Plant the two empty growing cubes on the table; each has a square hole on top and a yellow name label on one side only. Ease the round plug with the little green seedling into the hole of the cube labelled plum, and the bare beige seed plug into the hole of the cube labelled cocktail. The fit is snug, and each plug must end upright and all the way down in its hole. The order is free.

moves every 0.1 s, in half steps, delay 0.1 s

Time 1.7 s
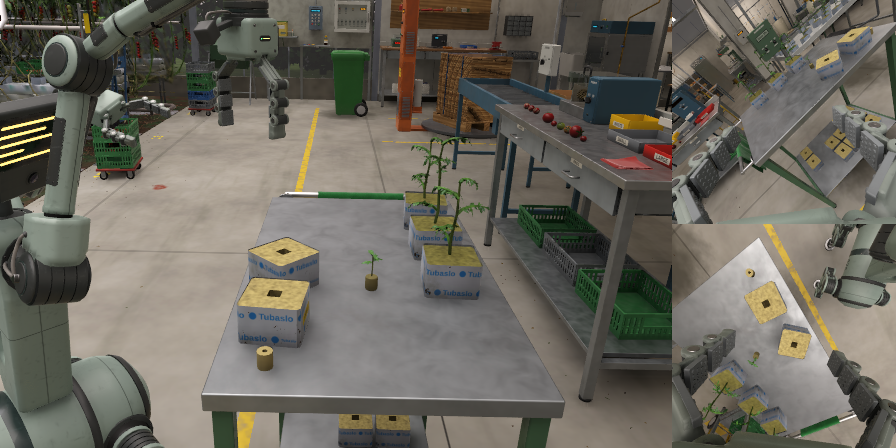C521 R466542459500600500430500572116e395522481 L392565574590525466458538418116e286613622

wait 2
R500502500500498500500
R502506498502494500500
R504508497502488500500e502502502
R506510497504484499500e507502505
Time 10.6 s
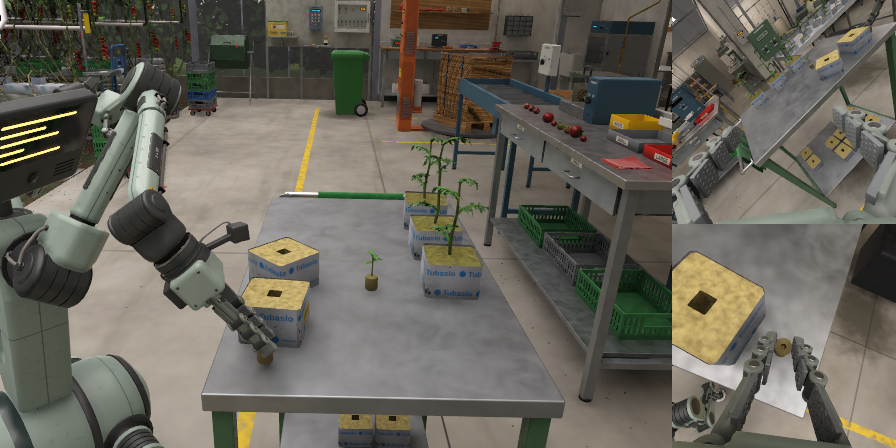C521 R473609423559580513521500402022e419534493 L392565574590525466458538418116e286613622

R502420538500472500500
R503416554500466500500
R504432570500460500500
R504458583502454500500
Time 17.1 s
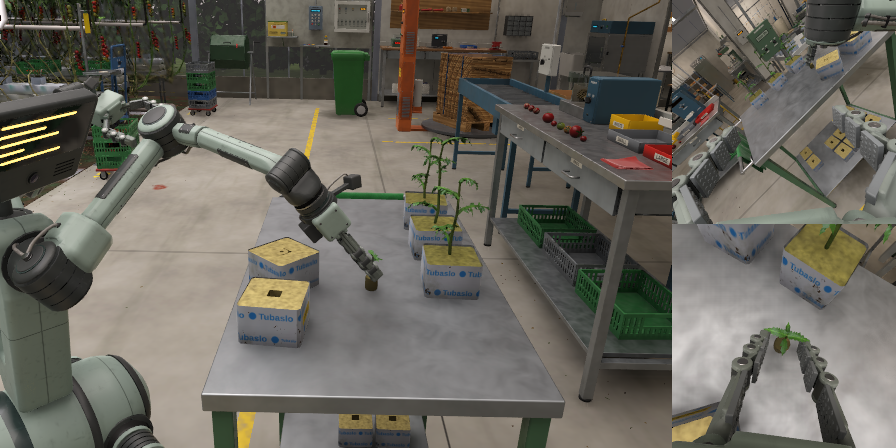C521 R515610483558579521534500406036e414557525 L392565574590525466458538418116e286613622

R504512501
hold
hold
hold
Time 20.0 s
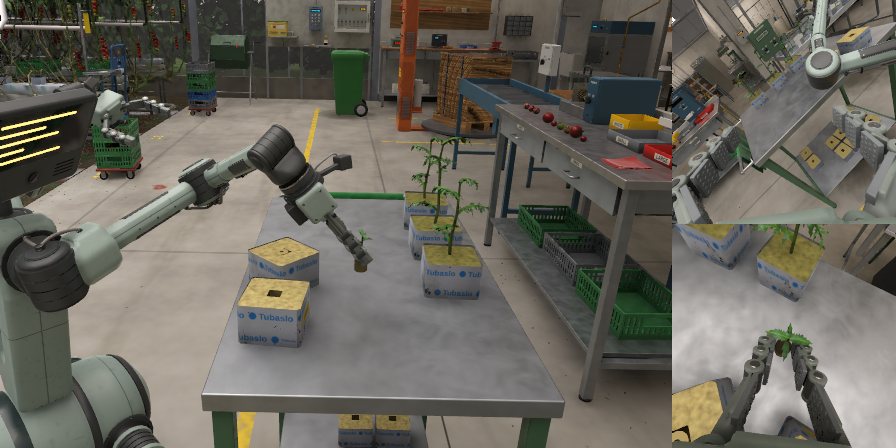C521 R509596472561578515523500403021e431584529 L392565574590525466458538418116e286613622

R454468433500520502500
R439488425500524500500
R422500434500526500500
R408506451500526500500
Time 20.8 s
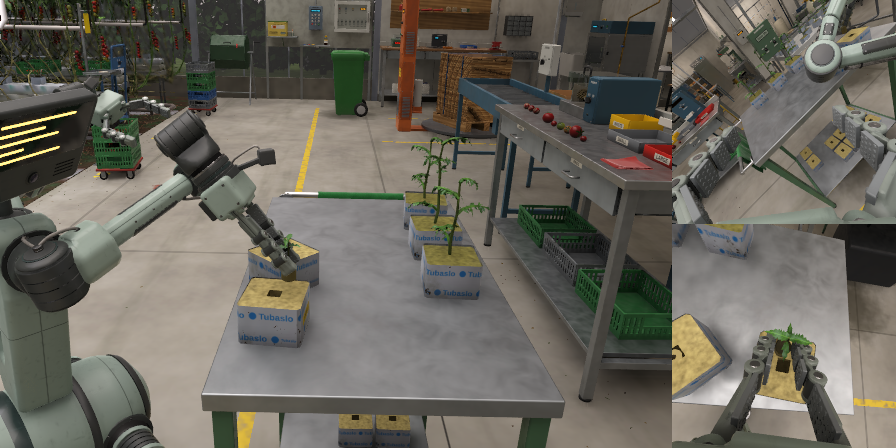C521 R478591449562578494490501401021e429579528 L392565574590525466458538418116e286613622

R481502493
hold
hold
R500502500
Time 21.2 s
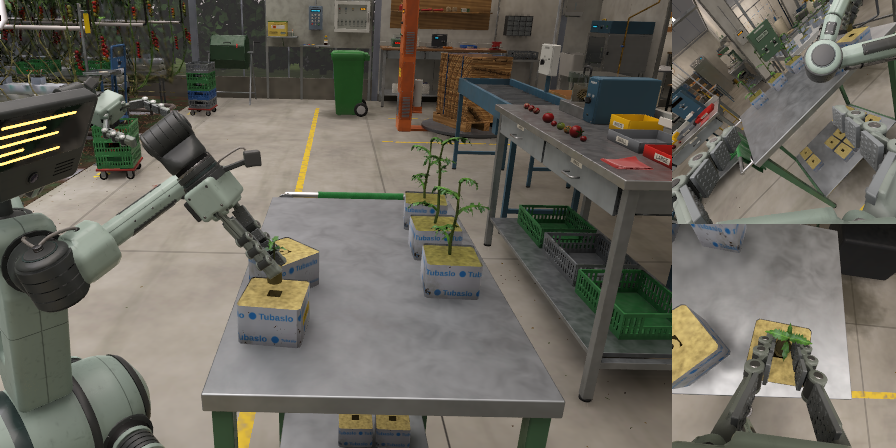C521 R474591448561579493487501401021e428579529 L392565574590525466458538418116e286613622

R500506500498502500500
R500512500
R500516500
R500520500
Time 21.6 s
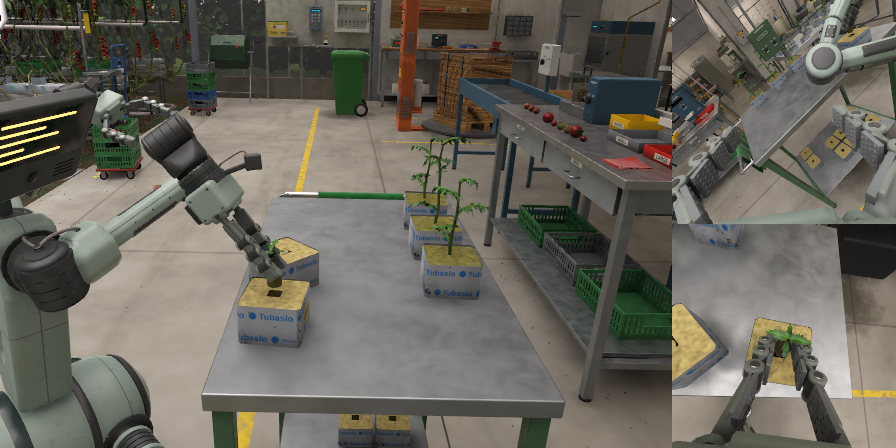C521 R474593447561579491486500401021e428580529 L392565574590525466458538418116e286613622

R500520500
R500518500
R498516500
R498516500
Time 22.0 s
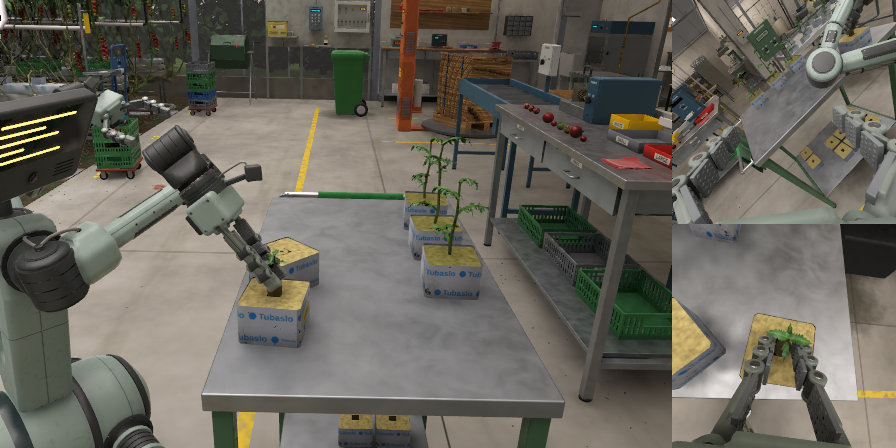C521 R474597447561579492486500401021e428583530 L392565574590525466458538418116e286613622

R500514500
R502512500498500500513
hold
hold
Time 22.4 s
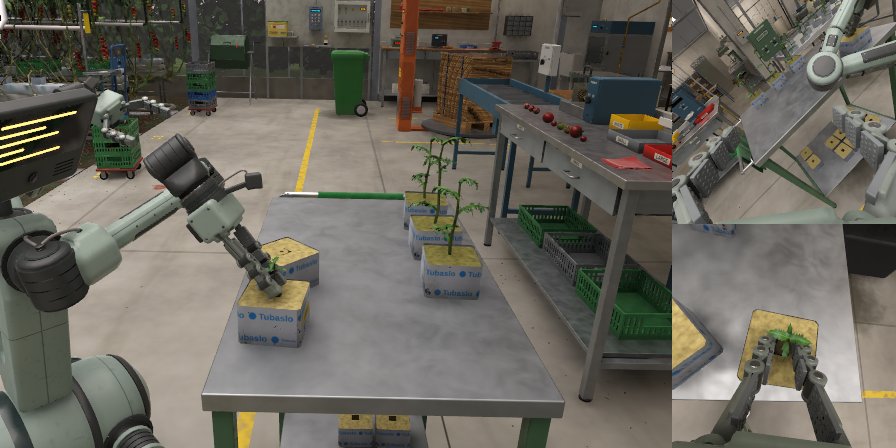C521 R474600447561578491486499401021e428585531 L392565574590525466458538418116e286613622

hold
hold
R500502502
hold
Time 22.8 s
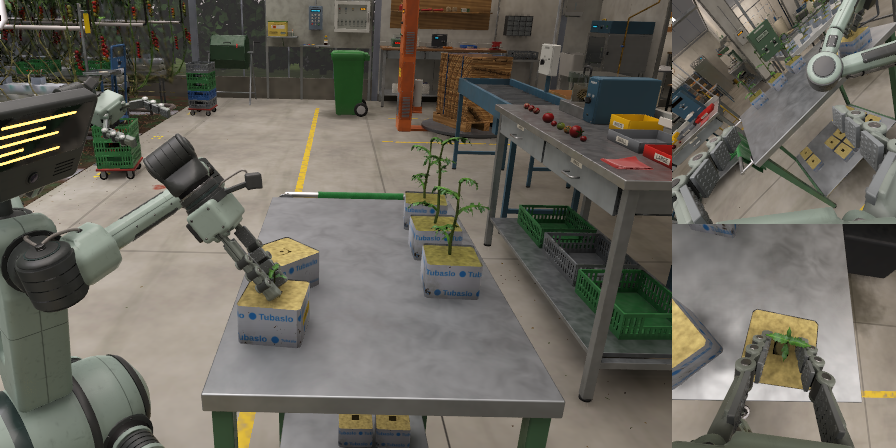C521 R474600447561579491486499401034e428585531 L392565574590525466458538418116e286613622

hold
hold
R492494501500500500514
R484488503500500500540
R470474503500500500540
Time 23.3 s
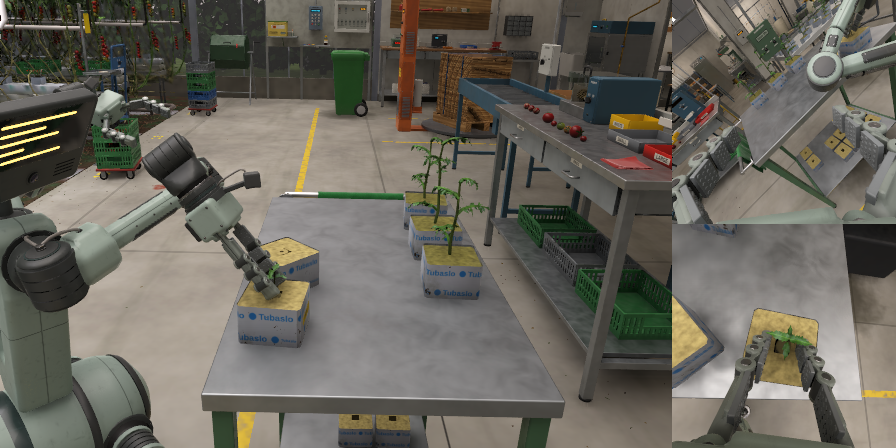C521 R473599448561579491486499401034e427585531 L392565574590525466458538418116e286613622

R458462505500500500540
R450450506500500500540
R448442507500500502540
R454442506500500502540
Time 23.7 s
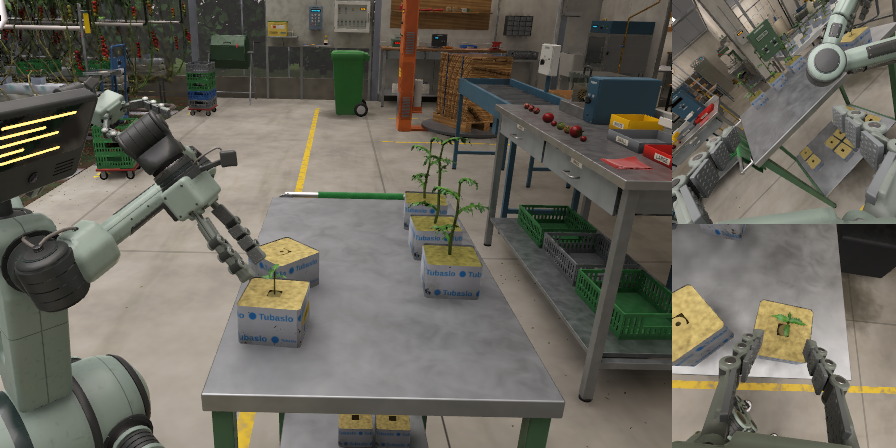C521 R463590449561578491486499401063e424579532 L392565574590525466458538418116e286613622

R463450506500500500540
R474464504500500500532
R484478503
R494490499
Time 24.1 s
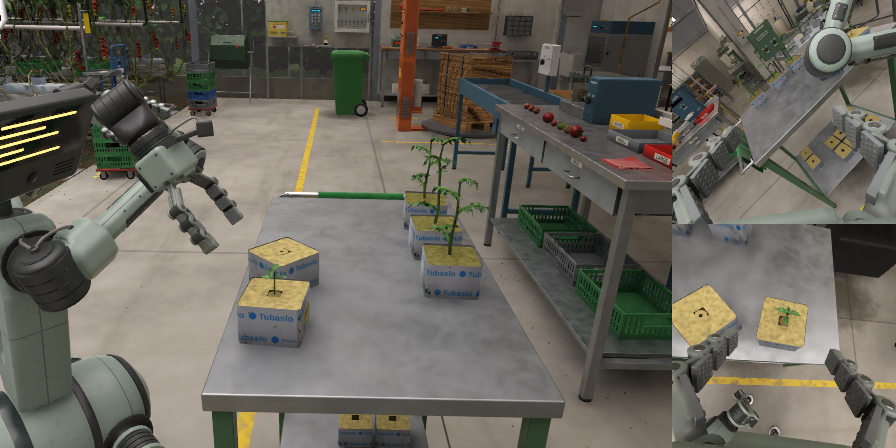C521 R456580450561579491486499401116e419571531 L392565574590525466458538418116e286613622

hold
hold
hold
hold
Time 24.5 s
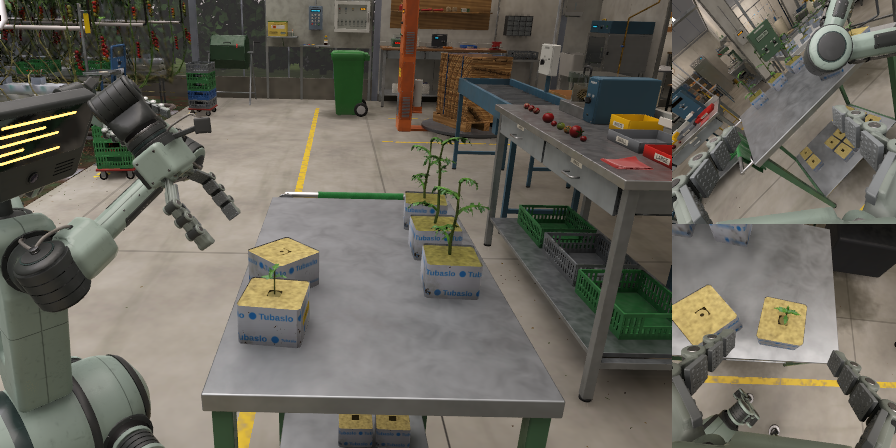C521 R455579450561579491486499401116e418571531 L392565574590525466458538418116e286613622

hold
hold
hold
hold
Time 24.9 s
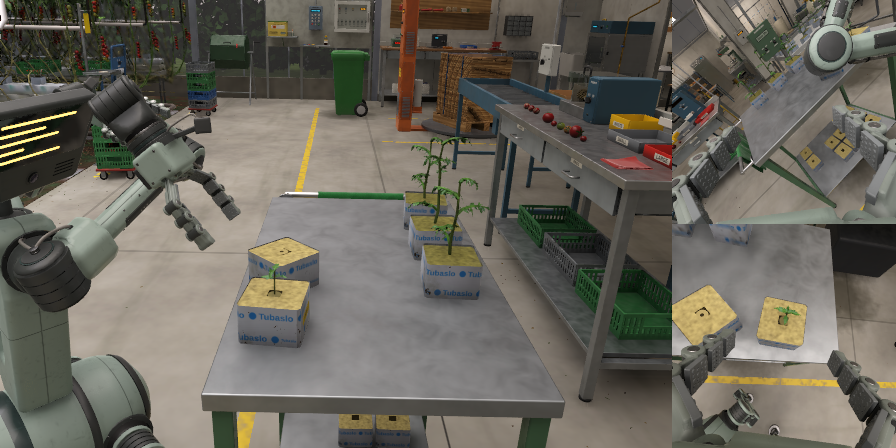C521 R455580450561579491486499401116e419571531 L392565574590525466458538418116e286613622

hold
hold
hold
hold
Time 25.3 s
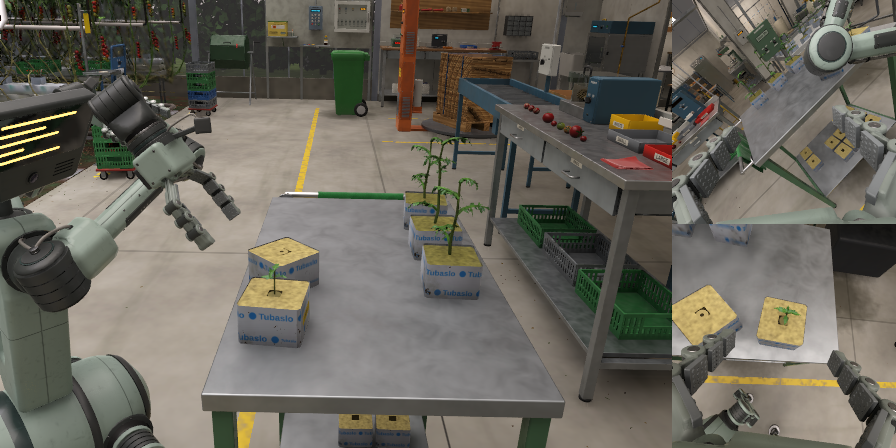C521 R455580450561579491486499401116e419571531 L392565574590525466458538418116e286613622

done
